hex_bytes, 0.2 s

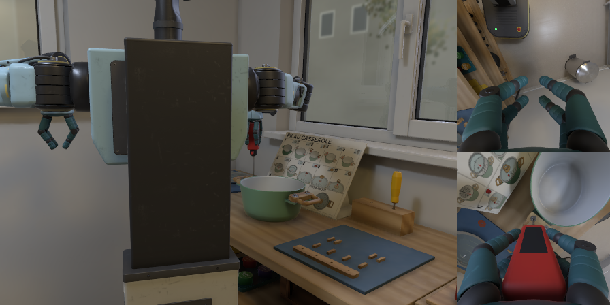R 98 191 1449, 0 100 -1, -26 -1 -96, 35, tips 18 -26 130, 19 26 130, -19 25 131, -19 -26 131. L -482 155 1061, 0 100 0, -96 0 -27, 16, tips 19 16 131, 19 -16 131, -19 -16 131, -19 16 131. Base. Camera 446, 0 16 99, 100 -1 0

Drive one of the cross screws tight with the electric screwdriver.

7FA8017F7800800800D1B800800800800800800800800800800800800800800800800800800DB6800800800800800800800800800800800800800800800
